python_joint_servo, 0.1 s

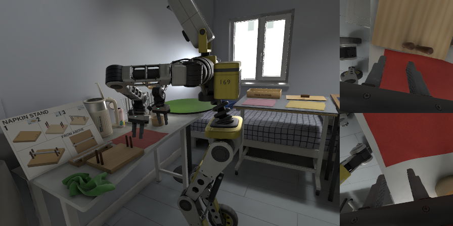R joints 90 25 -116 112 -99 74 9, 346 -100 829, -2 -14 -99, 98 -18 0, 40. L joints 94 26 -121 107 80 -75 -17, 391 144 830, 5 25 -97, 98 -18 0, 39. Torso joints 411. Base. Camera -188 1001 1240, 39 -88 -28, -92 -38 -7
right.servo_j([1.575, 0.436, -2.028, 1.953, -1.725, 1.288, 0.157])
right.gripper.move(0.040)
left.servo_j([1.638, 0.454, -2.110, 1.869, 1.389, -1.312, -0.300])
left.gripper.move(0.039)
torso.move(0.411)
base.move(0.000, 0.000, 0.000)

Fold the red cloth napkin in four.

right.servo_j([1.549, 0.455, -2.037, 1.957, -1.767, 1.245, 0.158])
left.servo_j([1.607, 0.501, -2.105, 1.868, 1.368, -1.246, -0.334])
